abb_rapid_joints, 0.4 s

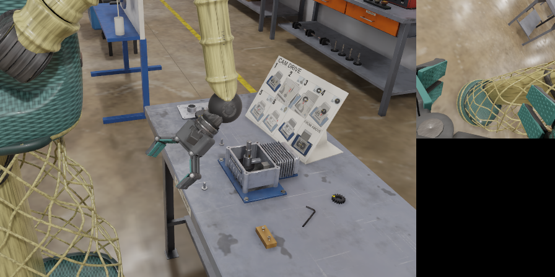R joints 134 4 -18 125 -13 -52 -49, 391 -411 1110, -71 -12 -70, -50 77 38, 112. Torso joints 846. Base. Camera 260 -1306 1757, 22 83 -52, 97 -25 3
MoveAbsJ [134.5,4.4,-18.4,125.4,-13.4,-51.8,-49.1], vmax, fine, tool0;
g_MoveTo 111.9;
Set_torso [845.5];
Set_base [0.0,0.0,0.0];

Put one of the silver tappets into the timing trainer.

MoveAbsJ [130.8,4.7,-6.9,126.8,-34.9,-57.3,-37.8], vmax, fine, tool0;
Set_base [0.3,0.0,0.0];
